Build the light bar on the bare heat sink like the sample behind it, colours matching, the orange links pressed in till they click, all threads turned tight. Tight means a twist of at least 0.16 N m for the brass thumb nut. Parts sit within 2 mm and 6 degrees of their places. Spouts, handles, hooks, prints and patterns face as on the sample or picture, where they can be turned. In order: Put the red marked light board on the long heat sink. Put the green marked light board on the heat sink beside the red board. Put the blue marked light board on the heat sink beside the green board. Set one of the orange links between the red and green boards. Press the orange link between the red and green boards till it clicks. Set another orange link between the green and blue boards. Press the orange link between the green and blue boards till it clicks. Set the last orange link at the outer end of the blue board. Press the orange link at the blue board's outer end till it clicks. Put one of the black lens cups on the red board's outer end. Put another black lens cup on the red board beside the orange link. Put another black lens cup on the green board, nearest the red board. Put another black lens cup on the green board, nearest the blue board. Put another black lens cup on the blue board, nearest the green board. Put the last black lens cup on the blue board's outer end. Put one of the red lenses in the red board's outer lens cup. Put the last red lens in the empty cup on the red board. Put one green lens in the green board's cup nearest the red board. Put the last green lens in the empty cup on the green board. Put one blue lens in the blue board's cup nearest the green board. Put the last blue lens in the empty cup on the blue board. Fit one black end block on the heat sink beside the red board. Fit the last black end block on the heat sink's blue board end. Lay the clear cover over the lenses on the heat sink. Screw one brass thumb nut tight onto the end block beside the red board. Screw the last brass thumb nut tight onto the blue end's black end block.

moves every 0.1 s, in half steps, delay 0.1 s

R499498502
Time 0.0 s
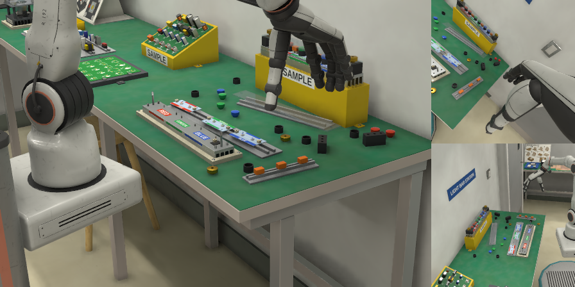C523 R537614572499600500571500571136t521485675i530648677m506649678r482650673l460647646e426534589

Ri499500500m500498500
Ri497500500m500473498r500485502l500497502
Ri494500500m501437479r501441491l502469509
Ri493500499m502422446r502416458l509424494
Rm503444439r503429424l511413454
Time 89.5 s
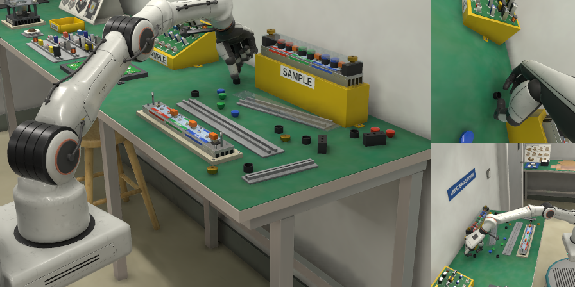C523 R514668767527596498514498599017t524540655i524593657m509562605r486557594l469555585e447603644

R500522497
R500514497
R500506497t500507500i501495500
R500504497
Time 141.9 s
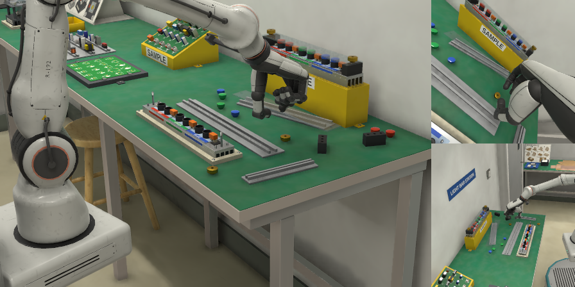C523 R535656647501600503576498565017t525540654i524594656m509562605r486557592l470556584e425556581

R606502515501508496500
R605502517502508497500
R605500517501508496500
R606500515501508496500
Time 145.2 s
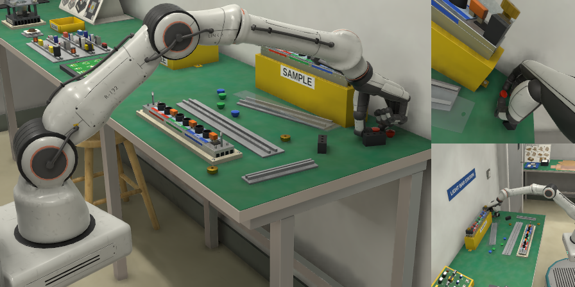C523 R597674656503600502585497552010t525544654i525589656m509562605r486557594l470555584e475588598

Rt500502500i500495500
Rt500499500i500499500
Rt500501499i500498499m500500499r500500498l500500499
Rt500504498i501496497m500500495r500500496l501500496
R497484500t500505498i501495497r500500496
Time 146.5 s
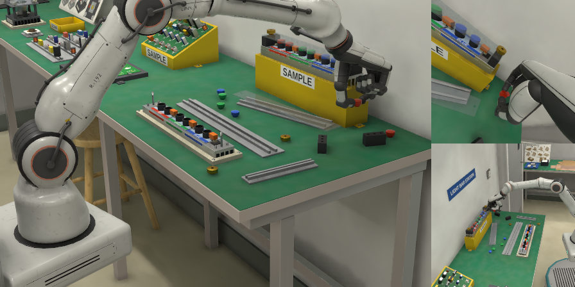C523 R582654655504600502586495552006t525545654i525584656m509562593r486558583l470558575e459573594

R386502492m500501497r499502498l500501498
R383504492
R386504492
R385506496t501506498m500501499r500502499
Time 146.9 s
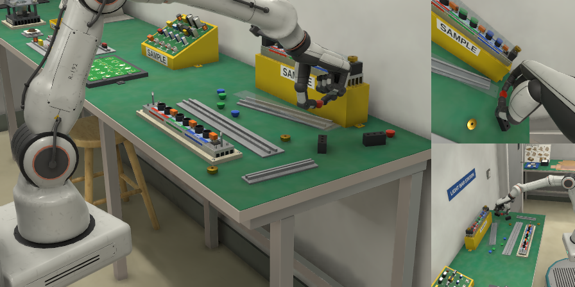C523 R558654654504600502586495551007t524545654i525584656m509563589r486559580l469559573e440561588

R387504500
R387504507
R388504516
R390506527
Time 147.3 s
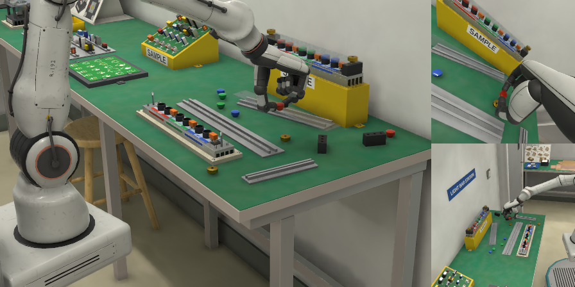C523 R533655654504600502586495551007t524546654i525584656m509564589r486561580l469559572e422556581

R392504536
R395506546
R399504554
R404504558499498504500
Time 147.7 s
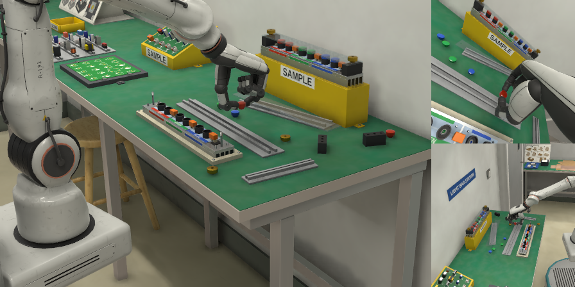C523 R510656661505600502586495551007t524546654i525584656m509564589r486561580l469559572e410554575

R404504561
R403506562
R403506562
R404506561
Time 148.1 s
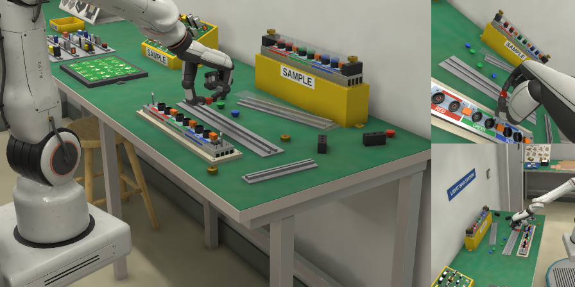C523 R490656674504600501586496552007t524546654i525584656m509564589r486561580l469559572e408554572

R405506559
R411508555
R419512547
R439516531
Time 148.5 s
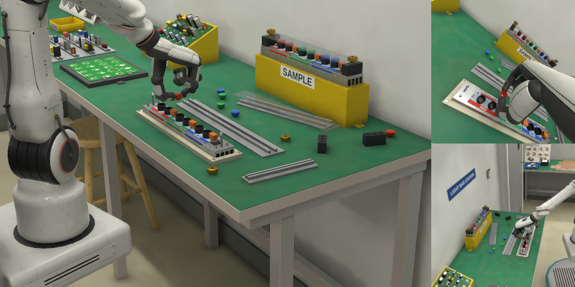C523 R470658687504600501586496551007t524546654i525584656m509564589r486561580l469559572e409554575

R460514517
R481510506
hold
hold
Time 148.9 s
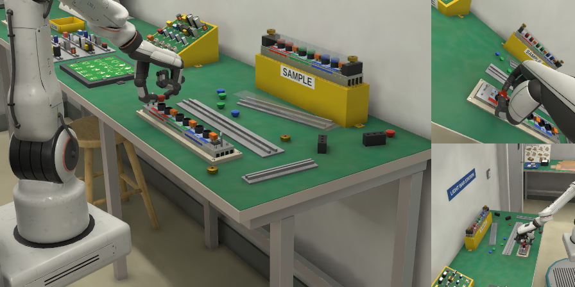C523 R460661691504600501586496552007t524546654i525584656m509564589r486561580l469559572e410554578

hold
hold
hold
hold
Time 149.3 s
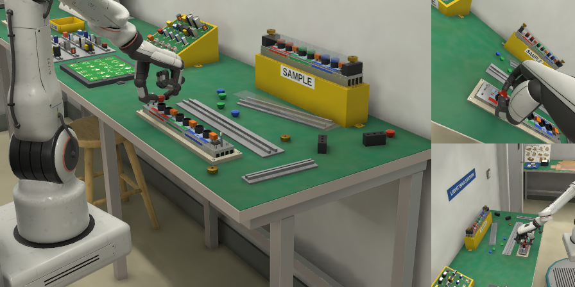C523 R460661691503600501585497552007t524546654i525584656m509564589r486561580l469559572e410554578

R502498497
hold
R501500498
hold
hold
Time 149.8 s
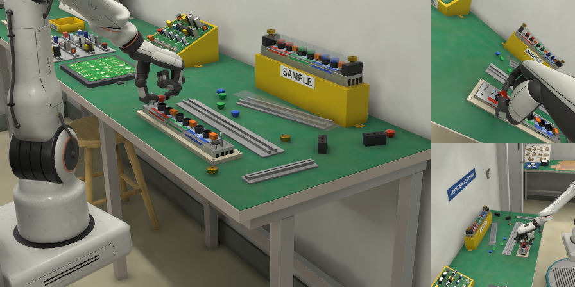C523 R461661691503600501585497552007t524546654i525584656m509564589r486561580l469559572e410554577

R500504497501500498500
R500510497501500496500
R500514497
R500514497
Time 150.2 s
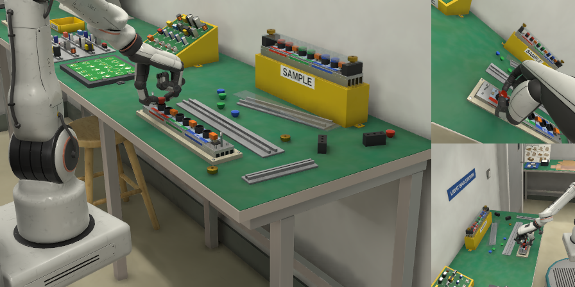C523 R461662691505600502585495552007t524546654i525584656m509564589r486561580l469559572e410554578

R500510497
hold
R501498498
hold
hold
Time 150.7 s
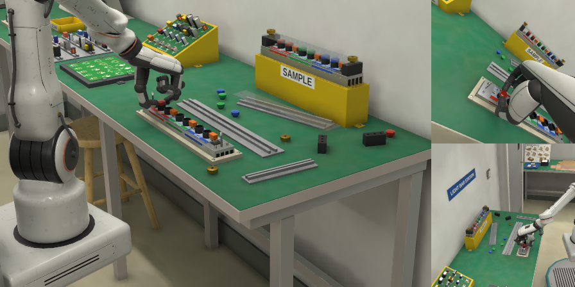C523 R461664691505600502585495552007t524546654i525584656m509564589r486561580l469559572e410554579

hold
R501500498t501504499i500496498
Rt500501500i500499500
Rt500499500i500501500
Rt500499500i500501500
Rt500498500i500502500
Rt500497500i500502500
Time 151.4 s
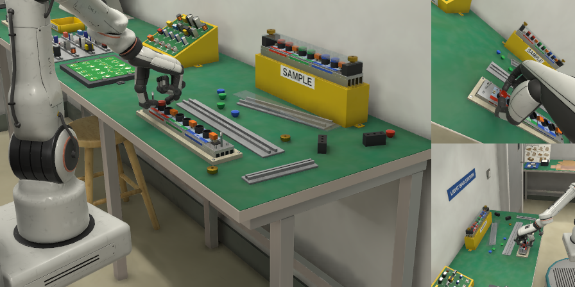C523 R461664691505600502585495552010t524544654i525586657m509564589r486561580l469559572e410554579

Ri500503500
Ri499503500m500499503r500499502l500499502
R500498497t500501500m500498509r500496505l500499504
R500484497m500497511r500497509l500498504
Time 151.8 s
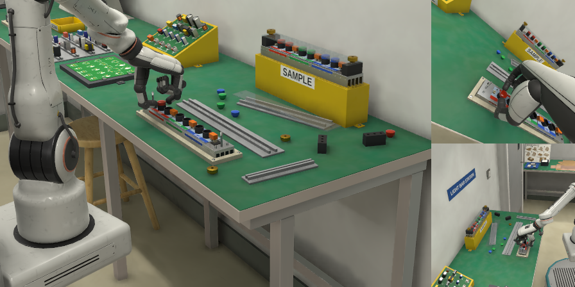C523 R461664691505600502585495552014t524541654i525590657m509563590r486560581l469558573e410554579

R505470496500502500500t500499500i500502499m500498510r500499506l501498508
R530462487502506501500t500497500i500503499m500500508r500500504l501499505
R558464473502510501500i500503500r500500503l501500504
R581476463502512501500r500500503l501500502
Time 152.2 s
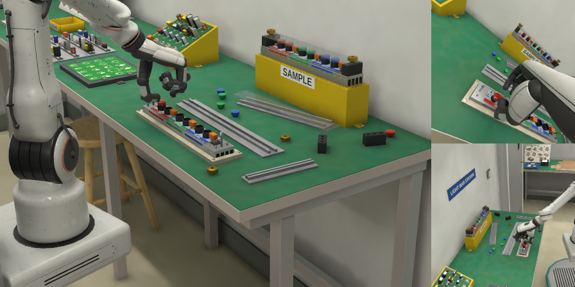C523 R465658689505600502587495549015t524540654i525592656m509561603r486558588l469556581e410554576

R594490458502514501500m499501501r500500503l500500502
R601500456502516501500r500500503l500500502
R600504457503518500500m500500501l500500502
R601506456503518500500m500500501r500499502
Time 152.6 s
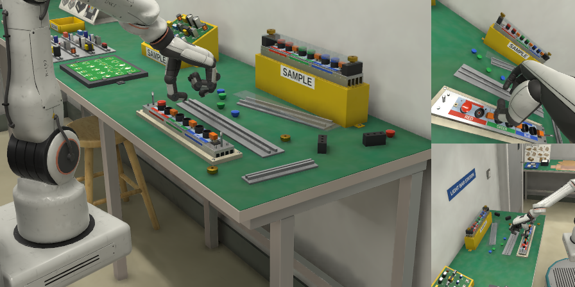C523 R485656681503600503592496540017t524539654i525593657m508562605r486558592l469556583e410554576

R599508455503516500500l501499501
R601506456501518498500
R600506457502518497500
R600504460502516497500
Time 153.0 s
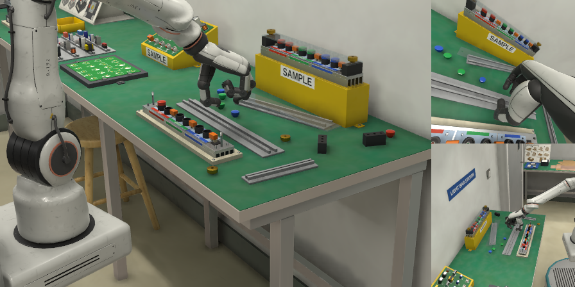C523 R507658671502600505596497527017t524539654i525594657m509562605r486557594l470555585e414555580

R600506460501518498500
R604506465501518498500
R604506468502518497500
R603506473502516497500
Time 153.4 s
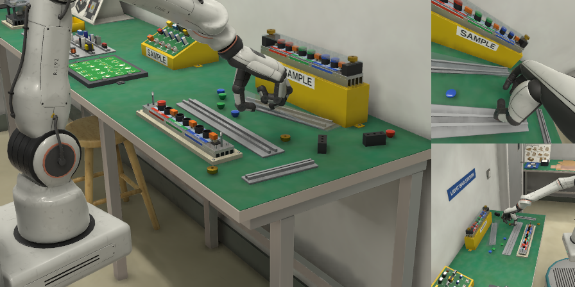C523 R529659664502600506599497515017t524539654i525594657m509562605r486557594l470555585e422556586

R604506478502516497500
R607506481504518498500
R608506484504518498500
R605506487502518497500
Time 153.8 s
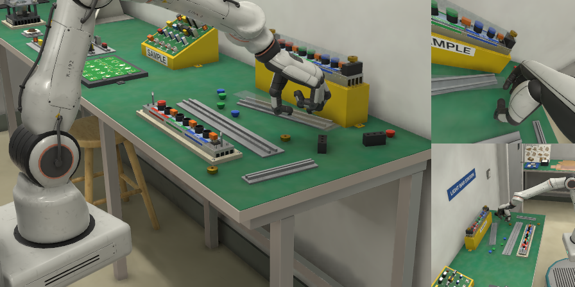C523 R552661659502600509600498503017t524539654i525594657m509562605r486557594l470555585e436560592

R605506487502516497500
R605506484502516497500
R608506484502518497500
R605506487504518495500
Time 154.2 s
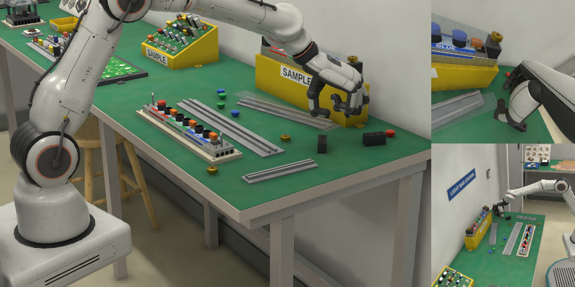C523 R575662656503599510600498491017t524539654i525594657m509562605r486557594l470555585e451569598

R605508487504518495500
R598510486502516497500
R588512486502512497500
R563514490502508497500
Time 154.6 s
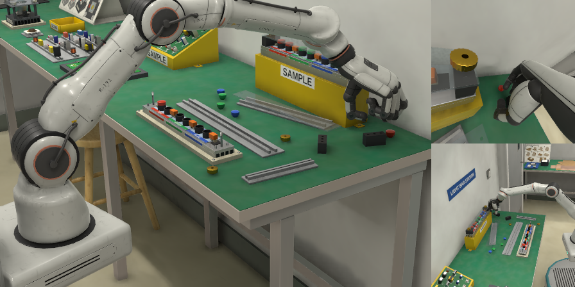C523 R597665653504599511598498479017t524539654i525594657m509562605r486557594l470555585e467582602

R538514493501506496500
R518508499
hold
hold
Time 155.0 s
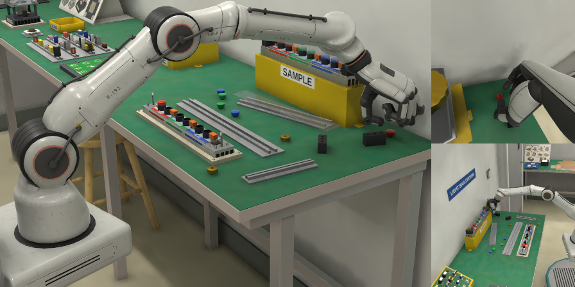C523 R605667651506599512597497475017t524539654i525594657m509562605r486557594l470555585e474591604

hold
hold
hold
R496498502
hold
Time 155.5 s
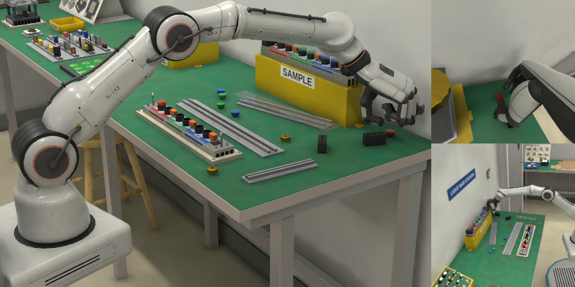C523 R605667652507599512597497475017t524539654i525594657m509562605r486557594l470555585e474591604

hold
hold
R500504500
R500512500
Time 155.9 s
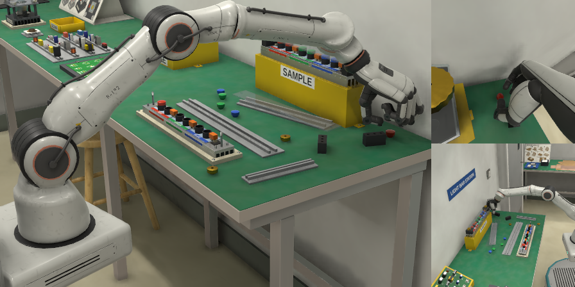C523 R605667652507599512597496475017t524539654i525594657m509562605r486557594l470555585e474591604

R500520500
R500524500
R498520499
R498510499t500503500i500497500
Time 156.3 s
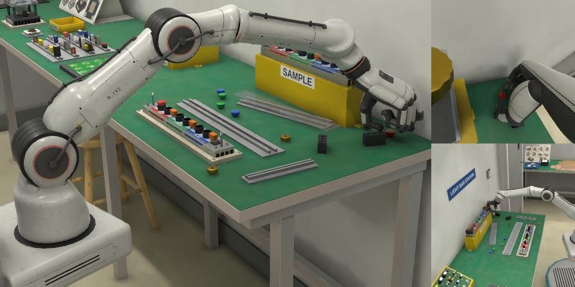C523 R605672652506599512597497475017t524539654i525594657m509562605r486557594l470555585e475592605

R498502499t500505500i500495500
R498500499i500495500
R498500499t500503500i501495500
R498500499t500502500i501495500
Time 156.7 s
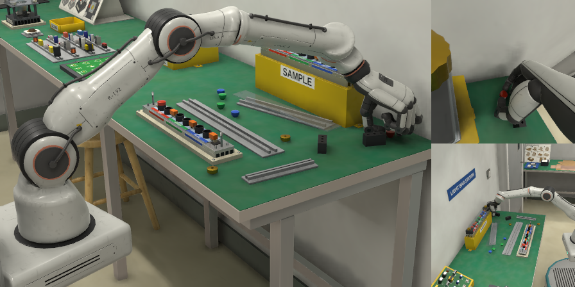C523 R605673652507599512597496475010t524544654i525589657m509562605r486557594l470555585e475592605

Rt500502500i501494500
Rt500502500i500498499
R497498500t500500499i500498499
Rt500502499i500497498m500500497r500501497l500501497
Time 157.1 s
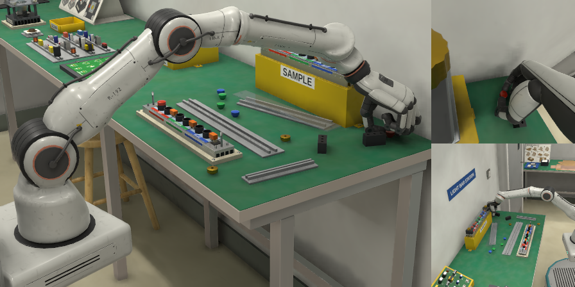C523 R605674652507599512597496475007t524545655i525586657m509562605r486557594l470555585e475592605

R497496500t501504498i501494497m500499495r500500496l501500496
R496484499r500500496l501501496
R489470502500498500500t501506498i501494498m500500495r500500496l501501496
R458464509500496500500t500506498m500500495r500500496l501501496
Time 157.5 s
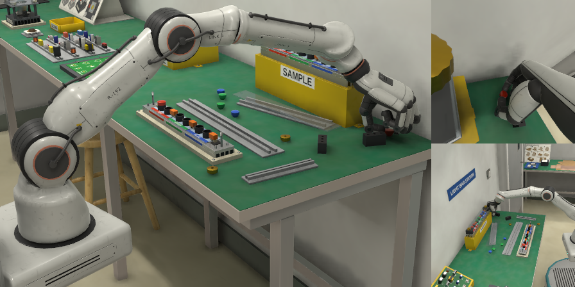C523 R605672652507599512597496476006t525545654i526584656m509561601r486557590l470556581e475592605

R425468516500492500500r500500496
R404474521500490500500m500500496r499501496l500501497
R396480522500490500500m500500496r499501496l500500497
R389486524500488503500m500500496r499501496l500501497
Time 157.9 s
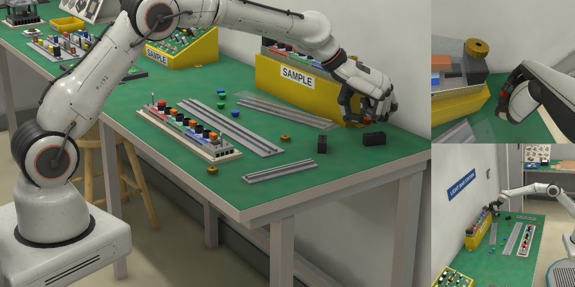C523 R589666656507599512598496481006t524545654i526584657m509561595r486557585l470557576e464580602

R388488523500488503500m500501496r500501497l500501497
R392490521500488503500
R389490524499488502500m500502498r500502498l500501498
R392488524499488502500
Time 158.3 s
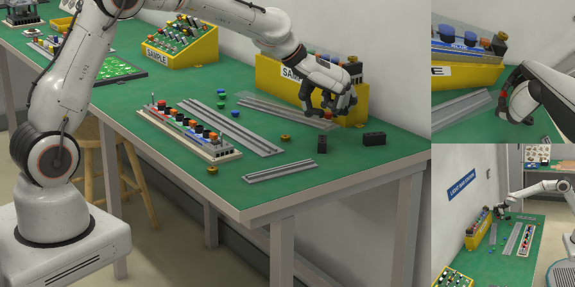C523 R565663661506599513599495490006t524545654i526584657m509562590r486558581l469558573e448567598

R390488522499488504500
R390490522499488504500m500501499r499502499
R392490524500488503500
R389490524500486503500
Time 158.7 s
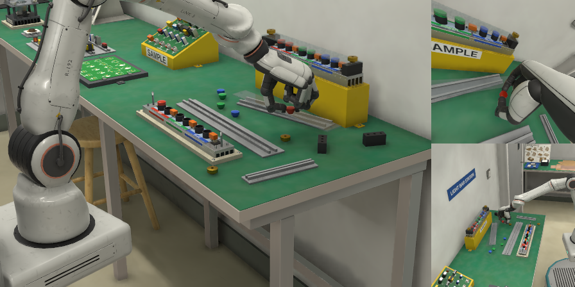C523 R541661666505599513600495499007t524545654i526584657m509564589r486560580l469559572e433560593

R392488521499488504500
R390488522499488504500
R392488524500486503500
R393490522500488503500
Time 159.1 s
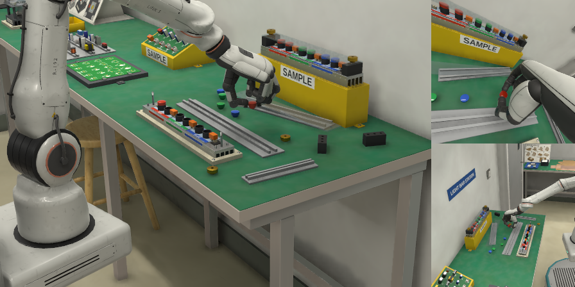C523 R517659672504599514600495508007t524545654i526584657m509564589r485561579l469559572e420556586

R393490522499488504500
R392490524499486504500
R392490524500488503500
R389492524500488503500
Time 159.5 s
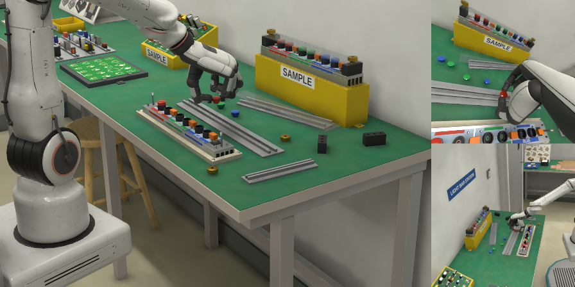C523 R494657677503599514598495517007t524545654i526584657m509564589r485561579l469559572e411554578

R391494525499486504500
R399504524499488504500
R410512520500490503500
R438522513499492504500
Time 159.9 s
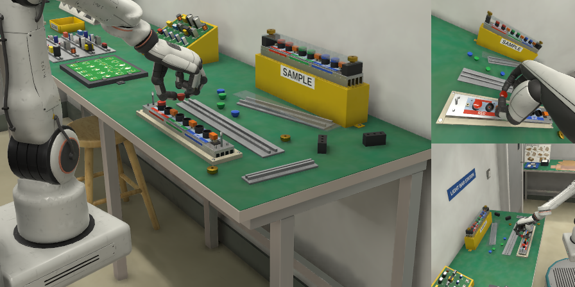C523 R472657682502599514597495524007t524545654i526584657m509564589r485561579l469559572e408554571

R466524509499494504500
R485518504
hold
hold
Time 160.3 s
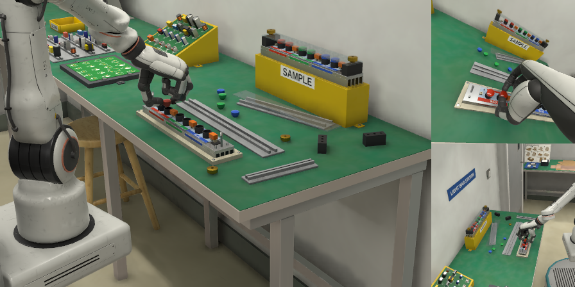C523 R464661683500599513596496528007t524545654i526584657m509564589r485561579l469559572e408554571

hold
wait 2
R501498498
hold
hold
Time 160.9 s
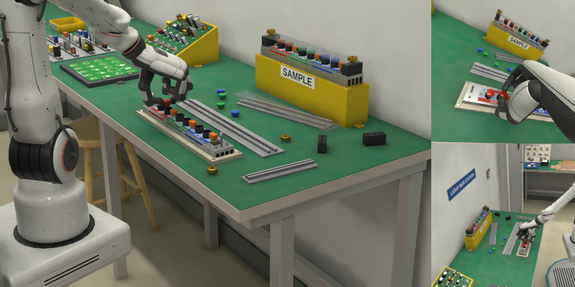C523 R465660683500599514596497528007t524545654i526584657m509564589r485561579l469559572e408554571

R504506498497500500500
R504512498494500501500
R503514500
R500512500
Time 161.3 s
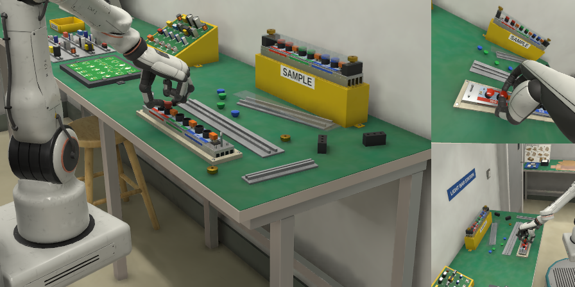C523 R465662683499599511596498528007t524545654i526584657m509564589r485561579l469559572e409554572

R500508497
hold
hold
hold
R501500498t501504499i500496499
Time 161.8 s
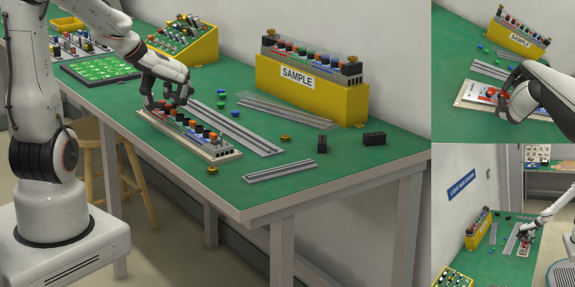C523 R465664683499599511596498528007t524545654i526584657m509564589r485561579l469559572e409554573

Rt500501500i500499500
Rt500499500i500501500
R500500500t500499500
Rt500498499i500502499
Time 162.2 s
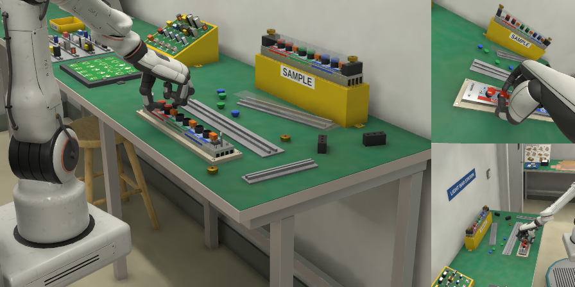C523 R465664683499599511596498528009t524544654i525586657m509564589r485561579l469559572e409554574

Rt500498500i500502500
Rt500497500i500503500
Rt500498500i499504500m500499503r500499502l500499502
R501496498t500501500m500498509r500499505l500498505
R501486498m500497511r501498505l500497508
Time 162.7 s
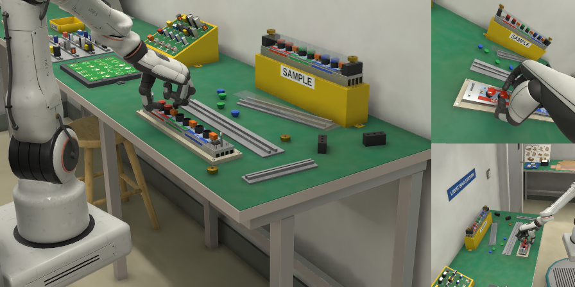C523 R465664683499599511596498528014t524541654i525589657m509564589r486560580l469559572e409554574

R503474502t500499501i500502500m500499510r501498509l500499506
R514466518498496499500t500497501i500503500m500500507r500499506l501500503
R529466537496490499500t500497500m500500503r499500505l501500502
R547478558496488499500m500500503r499500503l501500502
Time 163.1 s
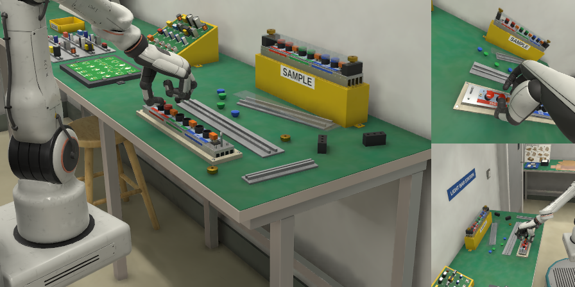C523 R466659685500599511596497529014t524541655i525592657m509561602r486558589l469557580e409554574

R559494572497486498500r500500503l500500502
R559504577497484498500l500500502
R561508579498484496500r500499502l501500502
R562510577499484494500
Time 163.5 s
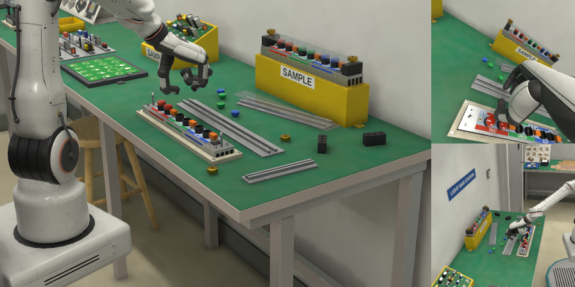C523 R478657700499600506592499539017t524539654i524594657m509561605r486558592l469557582e415556588

R562510577499484494500l501499501
R561512579499484494500l500499501
R559516575499484494500
R552522567499486494500
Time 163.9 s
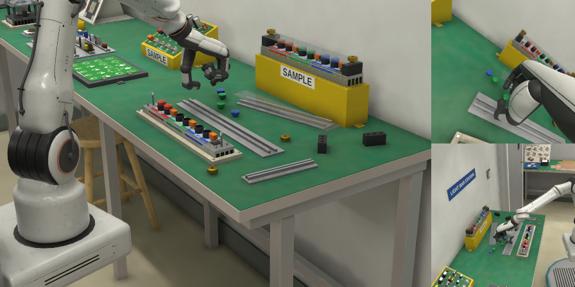C523 R491660717500600503586498550017t524539654i524594657m509561605r486557594l470556584e424561605

R545524557501488496500
R529524537502492497500
R517520518502496497500
R507512508
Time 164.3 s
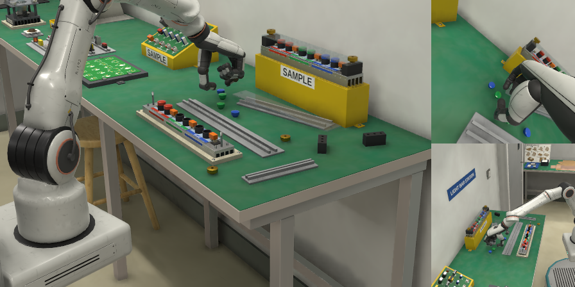C523 R501666729502600500581498558017t524539654i524594657m509561605r486557594l469555584e431569617

hold
R500498497
hold
hold
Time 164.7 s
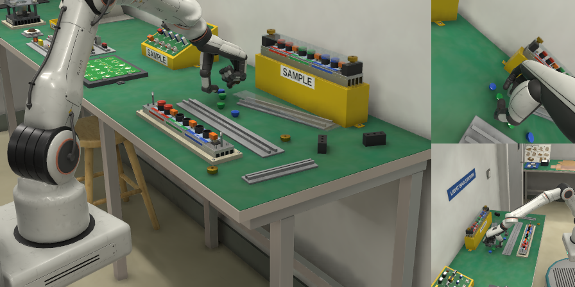C523 R502668730503600501581497559017t524539654i524594657m509561605r486557594l469555584e432570618

hold
R500504497
R500512497502498501500
R500520497
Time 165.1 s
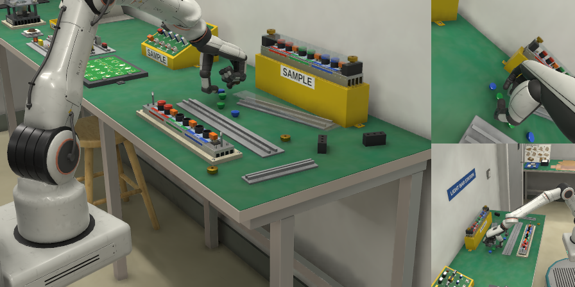C523 R502668730503600502581497559017t524539654i524594657m509561605r486557594l469555584e432570618

R500522497
R498518499
R500510497t500503500i500497500
R500504497t500505500i500495500
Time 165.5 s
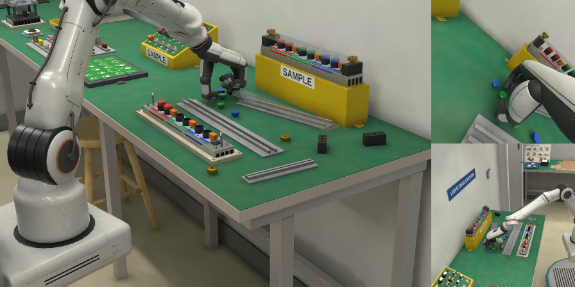C523 R501673730503600502580497559017t524539654i524594657m509561605r486557594l469555584e432571619

R501502498i500495500
Ri500495500
R500500497t500502500i501495500
Ri501495500
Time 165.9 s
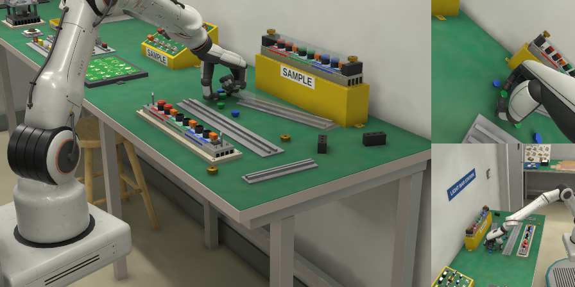C523 R502674730503600502580497559009t524544654i525588657m509561605r486557594l469555584e433571620

Rt500502500i501494499
Rt500499500i500498499
Rt500502499i500497498m500501497r500501497l501500498
Rt501505498i501496497m500500495r500500496l501501496
